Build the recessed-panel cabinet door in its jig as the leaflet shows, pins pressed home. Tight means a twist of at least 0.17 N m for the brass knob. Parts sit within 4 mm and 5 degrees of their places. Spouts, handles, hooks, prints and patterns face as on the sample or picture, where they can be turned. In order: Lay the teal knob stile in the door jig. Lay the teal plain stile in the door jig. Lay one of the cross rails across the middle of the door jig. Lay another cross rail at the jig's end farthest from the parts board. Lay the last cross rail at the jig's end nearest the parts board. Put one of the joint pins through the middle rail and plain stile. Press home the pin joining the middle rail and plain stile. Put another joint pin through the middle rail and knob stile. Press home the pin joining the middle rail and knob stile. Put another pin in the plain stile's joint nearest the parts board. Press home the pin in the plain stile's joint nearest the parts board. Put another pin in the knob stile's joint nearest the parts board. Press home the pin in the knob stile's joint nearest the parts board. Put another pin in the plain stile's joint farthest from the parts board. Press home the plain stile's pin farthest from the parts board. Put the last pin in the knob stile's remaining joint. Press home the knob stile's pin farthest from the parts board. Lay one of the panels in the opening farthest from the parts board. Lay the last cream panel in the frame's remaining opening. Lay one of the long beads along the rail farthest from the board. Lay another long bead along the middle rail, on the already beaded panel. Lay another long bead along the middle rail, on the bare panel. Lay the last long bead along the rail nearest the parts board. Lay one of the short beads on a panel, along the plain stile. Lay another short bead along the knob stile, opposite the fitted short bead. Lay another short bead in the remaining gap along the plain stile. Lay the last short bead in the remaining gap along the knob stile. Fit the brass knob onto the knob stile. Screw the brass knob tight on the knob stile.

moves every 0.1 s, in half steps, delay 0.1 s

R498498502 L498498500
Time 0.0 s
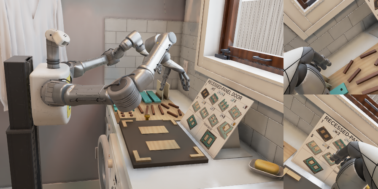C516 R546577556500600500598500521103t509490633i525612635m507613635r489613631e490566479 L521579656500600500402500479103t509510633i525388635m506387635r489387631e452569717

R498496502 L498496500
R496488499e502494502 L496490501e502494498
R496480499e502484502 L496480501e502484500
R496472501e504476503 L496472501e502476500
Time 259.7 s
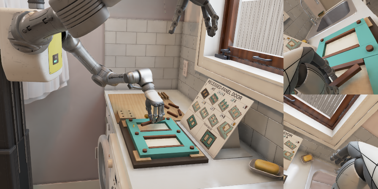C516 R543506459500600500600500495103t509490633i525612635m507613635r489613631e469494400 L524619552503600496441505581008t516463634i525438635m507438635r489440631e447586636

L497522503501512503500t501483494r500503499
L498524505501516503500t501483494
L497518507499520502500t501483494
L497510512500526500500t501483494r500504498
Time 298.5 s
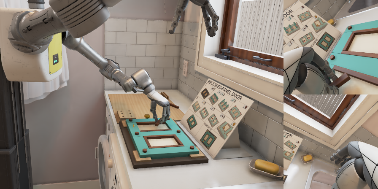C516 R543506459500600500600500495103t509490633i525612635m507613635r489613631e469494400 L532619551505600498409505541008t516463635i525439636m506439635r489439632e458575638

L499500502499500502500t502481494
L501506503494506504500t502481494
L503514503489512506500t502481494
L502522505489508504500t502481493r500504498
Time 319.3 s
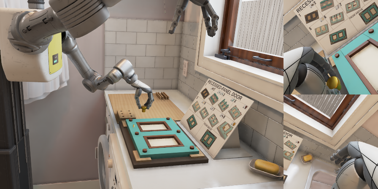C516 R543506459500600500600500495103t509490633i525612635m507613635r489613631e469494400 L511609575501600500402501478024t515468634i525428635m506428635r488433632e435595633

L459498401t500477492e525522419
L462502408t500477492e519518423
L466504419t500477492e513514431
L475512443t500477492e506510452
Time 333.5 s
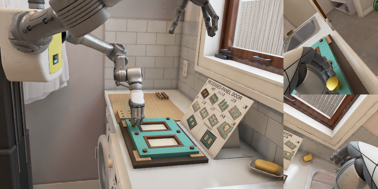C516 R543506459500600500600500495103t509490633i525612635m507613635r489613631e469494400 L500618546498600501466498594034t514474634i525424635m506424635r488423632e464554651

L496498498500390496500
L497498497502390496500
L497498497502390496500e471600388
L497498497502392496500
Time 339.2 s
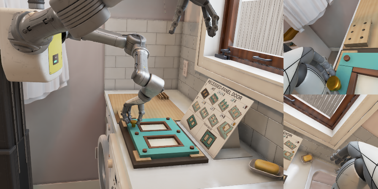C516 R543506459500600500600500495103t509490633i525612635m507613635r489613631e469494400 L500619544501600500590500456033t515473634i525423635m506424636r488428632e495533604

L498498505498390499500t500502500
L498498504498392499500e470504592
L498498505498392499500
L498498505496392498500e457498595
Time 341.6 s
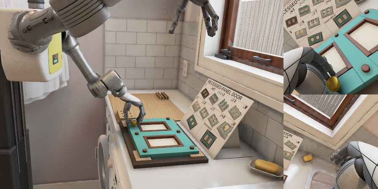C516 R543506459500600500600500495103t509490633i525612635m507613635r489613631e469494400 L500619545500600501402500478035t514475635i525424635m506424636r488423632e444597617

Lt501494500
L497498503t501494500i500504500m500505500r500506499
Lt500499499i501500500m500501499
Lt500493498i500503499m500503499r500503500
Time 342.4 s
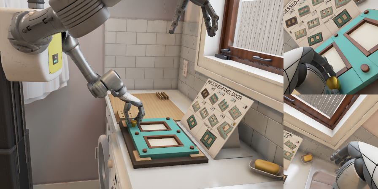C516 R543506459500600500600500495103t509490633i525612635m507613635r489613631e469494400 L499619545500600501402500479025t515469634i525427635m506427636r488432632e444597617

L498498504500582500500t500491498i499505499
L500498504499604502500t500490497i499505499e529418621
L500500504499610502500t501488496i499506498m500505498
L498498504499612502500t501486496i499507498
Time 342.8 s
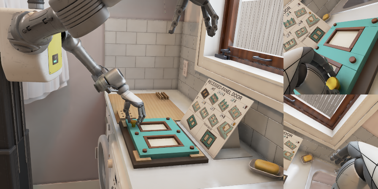C516 R543506459500600500600500495103t509490633i525612635m507613635r489613631e469494400 L500619545500600501408500539025t515469634i525427635m506428636r488432632e448587634

L499498502497610501500t501485496e559372575
L499500502497610503500t501486496
L499498502498610504500t501485496
L501498503499606502500t501485496e599354479
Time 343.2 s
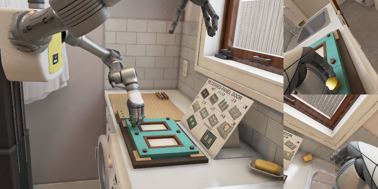C516 R543506459500600500600500495103t509490633i525612635m507613635r489613631e469494400 L500619545501600502468499595025t515469634i524428635m506428635r488432632e460560650

L502498501499598502500t501485496
L502498501499596502500t500486496
L503498499499602502500t500486496
L501498498501608503500t500486496
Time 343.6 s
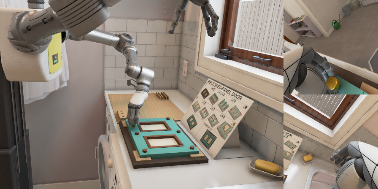C516 R543506459500600500600500495103t509490633i525612635m507613635r489613631e469494400 L500619546502600501541499591025t515468634i525427635m506427635r488432632e479535643

L499498497501610503500t500486496m500506498
L499498497501610503500t500486496
L497496497502612501500t500486496e541500394
L495496496502612501500t500487496
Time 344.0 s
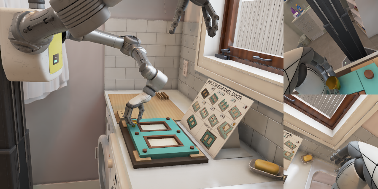C516 R544506459500600500600500495103t509490633i525612635m507613635r489613631e469494400 L501619545501600499595500532025t515468634i525427635m506427635r488432632e488536625

L495498496503612499500t500486496e529490401
L495498496503612499500t500486496
L495496498503612499500t500486496
L495498498503612499500t500486496e511486437
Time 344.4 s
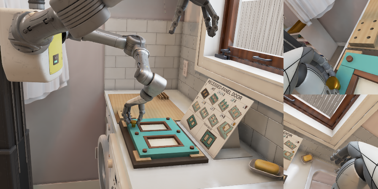C516 R543506459500600500600500495103t509490633i525612635m507613635r489613631e469494400 L501619545500600499587499451025t515469634i525427635m506427635r488432632e494534606

L495498498503612499500t500486496e512470440
L494496499503590499500t500486496e512454448
L494496499502548501500t500486496
Lt500486496
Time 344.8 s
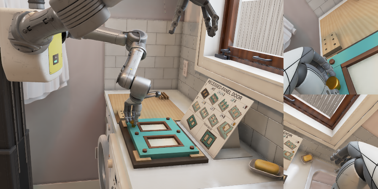C516 R543506459500600500600500495103t509490633i525612635m507613635r489613631e469494400 L500619545500600500534500406025t515469634i525427635m506427635r488432632e497527594

Lt500486496i499508498
Lt499486496
Lt500492498i500504499m500503499
L496496500501498498500t500499500i500501500m500501500
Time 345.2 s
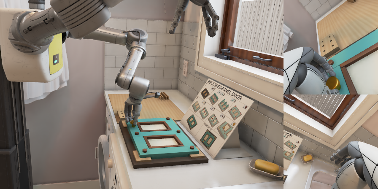C516 R543506459500600500600500495103t509490633i525612635m507613635r489613631e469494400 L500619545500600500532500405025t515469634i525427635m506427635r488432632e497526593

L496498500501494498500t500501500i500499500m500499500r500499500
L496498500500490500500
L497498501498470499500t500501500i500499500m500499500r500498500
L499498502498430499500i500499500m500499500r500498500e497514516
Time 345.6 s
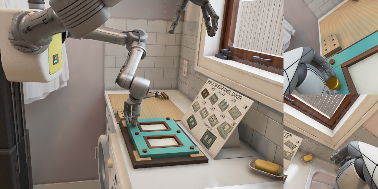C516 R543506459500600500600500495103t509490633i525612635m507613635r489613631e469494400 L500619544500600501539500408028t515470634i525425635m506426635r488431632e497526593

L501498503500402500500t500502500i499498500m500498500r500497500
L500498504500392500500r500498500e493518545
L498500505498392499500
L498498504498392499500t500502500r500497500e486512570
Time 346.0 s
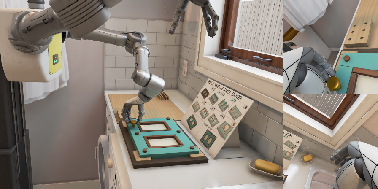C516 R543506459500600500600500495103t509490633i525612635m507613635r489613631e469494400 L500619544501600501590500456032t515472634i524423635m506424635r488428632e496529600

L498498504498390499500t500502500i501500500r500495500
L498498505497390501500i501501500e476504588
L498498505497392501500
L498498504498392499500t500501500
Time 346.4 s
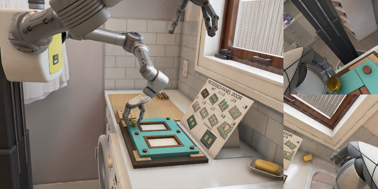C516 R543506459500600500600500495103t509490633i525612635m507613635r489613631e469494400 L500619545500600501593499537033t515474634i525424635m506424635r488424632e492530618

L498498504498394499500e461490588
L496500505498400499500
L496500505497408497500
L495500502496416498500e463508558
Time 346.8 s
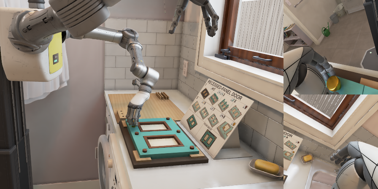C516 R543506459500600500600500495103t509490633i525612635m507613635r489613631e469494400 L501619546500600502540498591034t514474634i525424635m506424635r488423632e485528636

L492496499496422498500e438578564
L491498500496420498500e413632562
L493500501499406497500e402652542
L495500502499394497500
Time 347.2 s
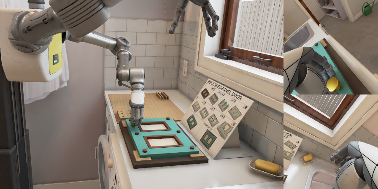C516 R543506459500600500600500495103t509490633i525612635m507613635r489613631e469494400 L500619545499600502480498598034t514474634i525424635m506424635r488423632e472541649

L496498500498390495500
L496498498500390496500
L499498497500390496500
L499498497502390496500e471606399
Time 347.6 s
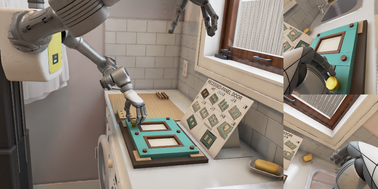C516 R543506459500600500600500495103t509490633i525612635m507613635r489613631e469494400 L500619545499600500415499552034t514474634i525424635m506424635r488423632e454572646

L498498499502390496500
L496498498502404496500
L495498498503444497500e497536429
hold
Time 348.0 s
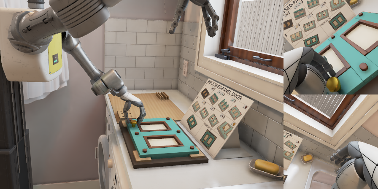C516 R543506459500600500600500495103t509490633i525612635m507613635r489613631e469494400 L500619545500600499402500482034t514474634i525424635m506424635r488423632e447592623

hold
hold
L497498501500500500500
L497498501t500498500i500502500m500503500r500503500
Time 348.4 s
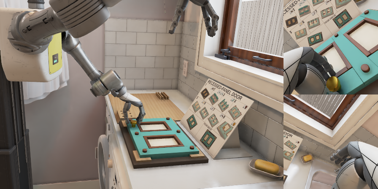C516 R543506459500600500600500495103t509490633i525612635m507613635r489613631e469494400 L499619545500600500402501478034t514474634i525424635m506424635r488423632e448593620

Lt501496500i500504500m500505500r500506500
Lm500505500
Lt500497500i500504500m500500499r500506500
Lt500497500i500499500m500500499r500506500
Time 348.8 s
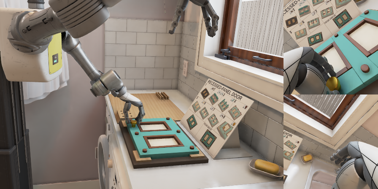C516 R543506459500600500600500495103t509490633i525612635m507613635r489613631e469494400 L500619545500600500402500478028t515471634i525427635m506427636r488429632e448593620

Lt500501500i499500500m500502500r500503500
Lt500495499i499504499m500504500
L497498501t501489497i499508498m500505499
L497498501500514500500t501486496i499509498m500506498
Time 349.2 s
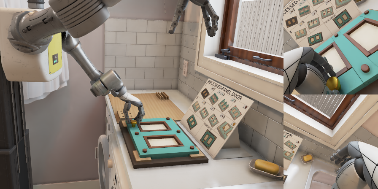C516 R543506459500600500600500495103t509490633i525612635m507613635r489613631e469494400 L500619545500600500402500478026t515470634i525427635m506427636r488433632e448593620

L499500502500556500500t501487497
L498498504500594500500t501487497i499509498m500506498r500501500e521428608
L498498504499608502500t501486496
L498500504499610502500t501487496
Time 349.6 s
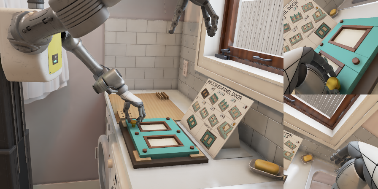C516 R543506459500600500600500495103t509490633i525612635m507613635r489613631e469494400 L500619545501600502404500527024t515469634i525428635m506428635r488433632e450585633

L499498502497610501500t501487496e544378583
L499500502497612503500t501487496
L497500501498612504500t501486496
L499498502498606504500t501486496
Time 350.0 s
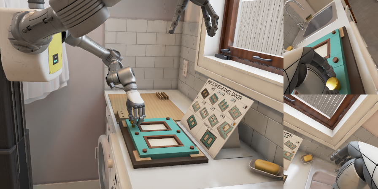C516 R543506459500600500600500495103t509490633i525612635m507613635r489613631e469494400 L500619545501600502456499590024t515469633i525428635m506429635r488434632e461560650

L499498502498594504500t501486497
L501498503499584502500t501486497i499507498e577390440
L503498503500586500500t500486497e555454437
L500498500502596501500t500487497i499508498
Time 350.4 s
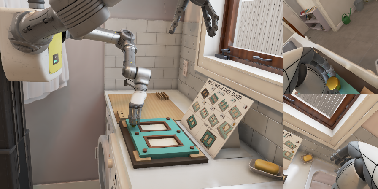C516 R543506459500600500600500495103t509490633i525612635m507613635r489613631e469494400 L500619546501600501525499597024t515469634i525428635m506428635r488434632e479530644

L498498499501606503500t500487497
L499498497501610503500t500487496
L497498497501610503500t500486496e541512398
L497498497502612501500t500487496
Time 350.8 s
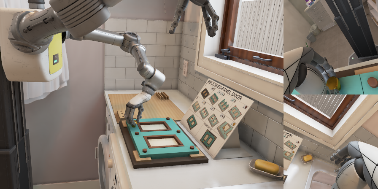C516 R544506459500600500600500495103t509490633i525612635m507613635r489613631e469494400 L501619545501600499586499551024t515469634i525428635m506428635r488434632e488532628

L495498496502612501500t500487496e532502396
L495498498504612500500t500487496
L496498498503612499500t500486496e521490411
L496498498503612499500t500486496
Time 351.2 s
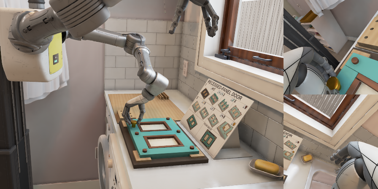C516 R543506459500600500600500495103t509490633i525612635m507613635r489613631e469494400 L500619545500600499595500470024t515469634i525428635m506429635r488434632e494532608

L495498498503612499500t500487497
L495498498503612499500t500487497e507486446
L494498499503590499500t500487497
L496498500501546498500t500487496
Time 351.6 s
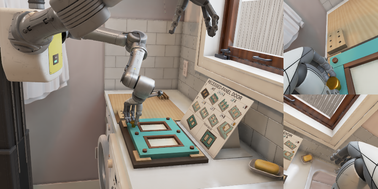C516 R543506459500600500600500495103t509490633i525612635m507613635r489613631e469494400 L500619545500600500543500410024t515469634i525428635m506428635r488434632e497528596

Lt500487496
Lt500487497
Lt500487497
Lt500493498i499505499m500503499
L496498500500498500500t500499500i500501500m500501500
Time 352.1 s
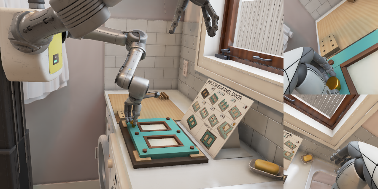C516 R543506459500600500600500495103t509490633i525612635m507613635r489613631e469494400 L500619545500600500532500405024t515469634i525428635m506428635r488434632e497527594

L496498500500494500500t500501500i500499500m500499500r500499500
L497498501500490500500
L497498501500470500500t500501500i500499500m500499500r500498500
L499498502501430498500i500499500m500499500r500498500
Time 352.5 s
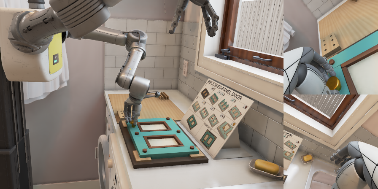C516 R543506459500600500600500495103t509490633i525612635m507613635r489613631e469494400 L500619545500600500536500407028t515470634i525426636m506427636r488433632e497528594

L499500502498402499500t500503500i500497500m500497500r500497500e495518531
L498500504498392499500
L500498504500390500500
L500498504497392501500i500501500r500497500e484514570
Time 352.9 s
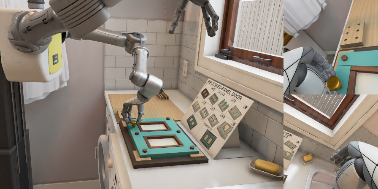C516 R543506459500600500600500495103t509490633i525612635m507613635r489613631e469494400 L500619544501600501585500448032t515473634i525423636m506424636r488430632e496531601

L498498505498392499500t500501500r500494500
L498498505498390499500r500494500e477502586
L496498505498392499500t500501500
L498498504498392499500
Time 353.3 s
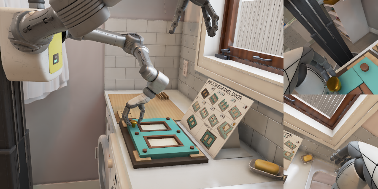C516 R543506459500600500600500495103t509490633i525612635m507613635r489613631e469494400 L500619545501600501596499527033t515474634i525424636m506424636r488425632e491532618

L498498504496394498500e461492588
L498500505496398498500
L496500505497404497500
L493498501496410498500e449534565
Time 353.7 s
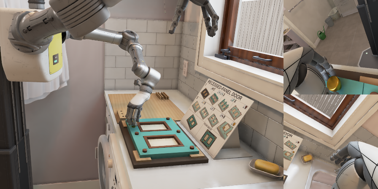C516 R543506459500600500600500495103t509490633i525612635m507613635r489613631e469494400 L501619545500600502547498588034t514474634i525424636m506424636r488423632e484529637

L490496498496414498500i499500500e421604568
L491500500496410498500e404644553
L495500502497398497500e399654525
L497498503500392496500
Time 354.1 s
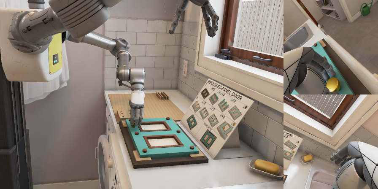C516 R543506459500600500600500495103t509490633i525612635m507613635r489613631e469494400 L500619545499600501481498598034t514474634i525424636m506424636r488423632e469547650

L496498500500390496500
L497498497500390496500
L497498497500390496500
L497498497502390496500e473600389
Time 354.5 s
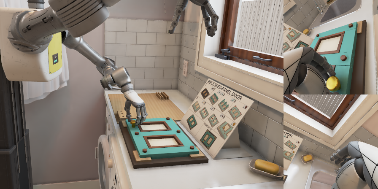C516 R543506459500600500600500495103t509490633i525612635m507613635r489613631e469494400 L500619546499600500415499553034t514474634i525424636m506424636r488423632e452576643

L496498498503392497500
L496498498503420497500
L496500498503462497500
hold
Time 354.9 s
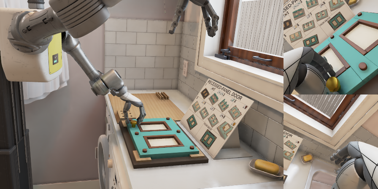C516 R543506459500600500600500495103t509490633i525612635m507613635r489613631e469494400 L500619545500600499402499482034t514474634i525424636m506424636r488423632e446594621

hold
L497498503
hold
Li500501500m501501500r500501500
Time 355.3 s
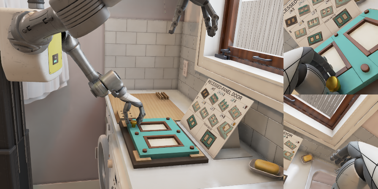C516 R543506459500600500600500495103t509490633i525612635m507613635r489613631e469494400 L500619545500600500402500478034t514474634i525424636m506424636r488423632e446595619

Lt500497501i500505500m501505500r500505500
Lt501496501i500506500m500506500r500506500
Lt501495500i500506500m500503500r500506500
Lt501494499i500500499m500500499r500506500
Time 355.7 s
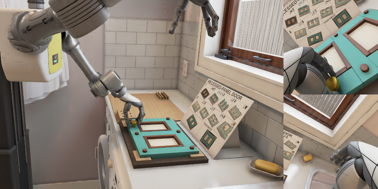C516 R543506459500600500600500495103t509490633i525612635m507613635r489613631e469494400 L500619545500600501402500478030t515472635i525427636m507426636r488427632e446595619

Lt500497499i500503499m500503499r500506500
Lt501493498i500506498m500504498
Lt501490497i499510498m500506498
Lt501488497i499510498m500507498
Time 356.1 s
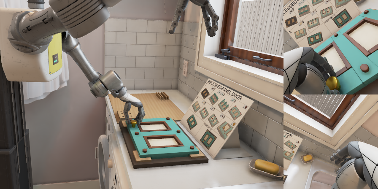C516 R543506459500600500600500495103t509490633i525612635m507613635r489613631e469494400 L500619545500600501402500478027t515470634i525427636m507426636r488434632e446595619

L497498501500530500500t501488497e511478538
L497498503500574500500t501488497
L498498504499602502500t501488497e524420618
L498498504499610502500t501488497m500505499
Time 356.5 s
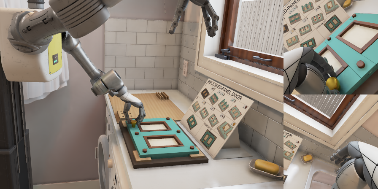C516 R543506459500600500600500495103t509490633i525612635m507613635r489613631e469494400 L500619545501600501400500504025t515470634i525428636m507428636r488435632e448590628

L498498504497612501500t501488497e541386599
L498498504497610501500t501488497
L499500502498610504500t501488497
L499500502498612504500t501488497
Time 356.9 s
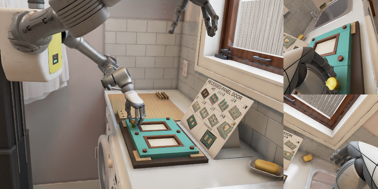C516 R543506459500600500600500495103t509490633i525612635m507613635r489613631e469494400 L500619545501600502436499577025t515470634i525429636m507428636r488435632e457567648

L499498502498604504500t501487497
L501498503499594502500t501487497i499507498
L503500503499590502500t501487497e574410437
L504498502501592503500t501487497
